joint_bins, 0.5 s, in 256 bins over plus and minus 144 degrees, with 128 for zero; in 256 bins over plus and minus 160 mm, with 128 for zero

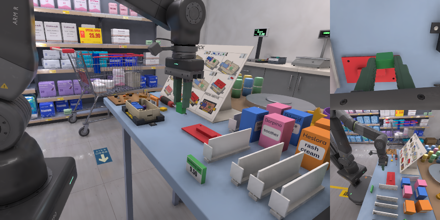R joints -17 23 90 0 68 -8, 495 66 109, 1 0 -100, -44 90 -1, 27. Torso joints 378. Base. Camera 370 -440 266, 14 93 -33, 99 -14 3

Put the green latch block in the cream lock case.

113 125 132 128 127 146 0 128 128 128 128
